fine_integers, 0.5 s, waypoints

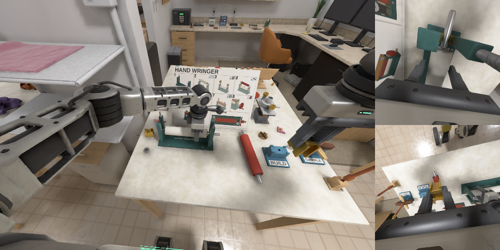R 298 -240 310, 1 0 -100, 1 100 0, 25. L 492 -11 72, 0 0 -100, -100 3 0, 57. Base. Head 4 48. Camera 119 5 541, 67 5 -74, 7 -100 0
29761,-23996,30976,92,31356,-34,2454,49233,-1097,7165,-21861,22492,19,5724,0,0,0,707,8373

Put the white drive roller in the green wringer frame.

29759,-23986,31044,92,31356,-37,1423,49174,-1115,8992,-21897,22438,33,5721,-18,0,3,713,8368
